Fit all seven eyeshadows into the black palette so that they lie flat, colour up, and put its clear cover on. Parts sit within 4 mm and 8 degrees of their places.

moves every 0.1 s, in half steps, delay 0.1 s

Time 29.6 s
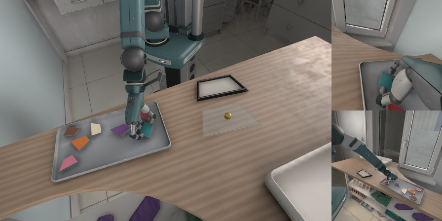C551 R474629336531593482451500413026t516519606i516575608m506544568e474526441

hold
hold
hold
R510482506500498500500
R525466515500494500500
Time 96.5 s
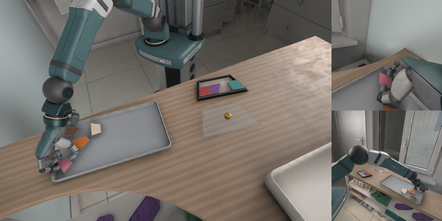C551 R411630308524593472424500435018t517524606i518569608m506544568e451548419

hold
Rt500501500i500498500
Rt499500500i500499500
Rt500498500i500502500
Rt499495500i499505500
hold
Rt500498500m500500501
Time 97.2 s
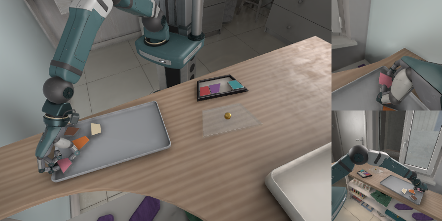C551 R411630308524593472424499435021t517522606i517570608m506544568e451548419

Rm500500504
hold
R500498500m500500504
R502496498
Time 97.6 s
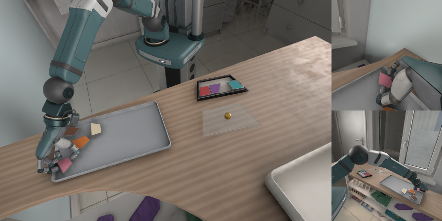C551 R411630308524593471424499435024t517520606i517574608m506544571e451548419

Rm500500502
hold
hold
Rt500504500i500495500
hold
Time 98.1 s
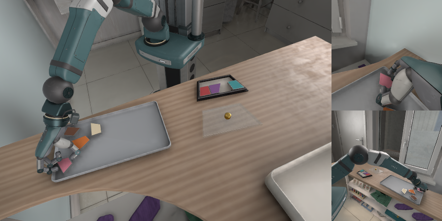C551 R411629308524593471424499435024t517520606i517573608m506544574e451547419

Rt500505500i500495500
Ri500497500
hold
Rt500499500i500498499
Rt500500499i501496498m500500497
R500500500
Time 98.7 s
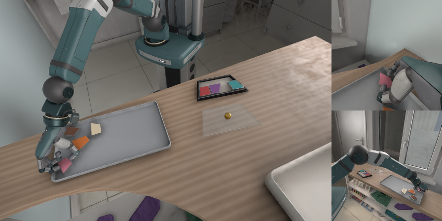C551 R411629308524593471424499435018t517524607i517569608m506544574e451547419

R506492504t500503499m500500497
R520476511500498500500m500500497
R543464524500496500500m500500497
R568462541500492500500m500500497
